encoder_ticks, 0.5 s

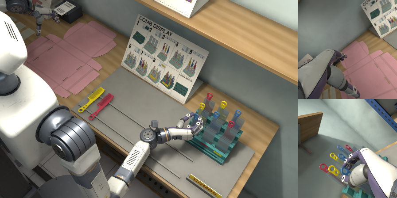R joints -8 18 -6 98 97 46 4, 556 -390 181, 100 -1 5, -1 -99 13, 21, tips 15 26 125, 24 62 126, 6 62 126, -10 43 55, -22 42 51. L joints 84 91 -85 124 67 -59 40, 468 391 294, 0 0 -100, -100 0 0, 96, tips 15 12 123, 21 -106 124, 4 -106 125, -13 -107 122, -28 -104 102. Torso joints 795. Camera -146 -618 1272, 48 33 -81, 61 -79 4
1961,2251,1980,3167,3146,2572,2093,21,15,26,125,24,62,126,6,62,126,-10,43,55,-22,42,51,3001,3081,1081,3460,2806,1379,2503,96,15,12,123,21,-106,124,4,-106,125,-13,-107,122,-28,-104,102,795

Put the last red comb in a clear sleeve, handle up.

1915,2260,1989,3215,3143,2574,2092,45,15,17,125,24,77,126,6,77,125,-10,40,61,-21,38,56,3001,3082,1081,3461,2806,1378,2503,96,15,12,123,21,-106,124,4,-106,125,-13,-107,122,-28,-104,102,795
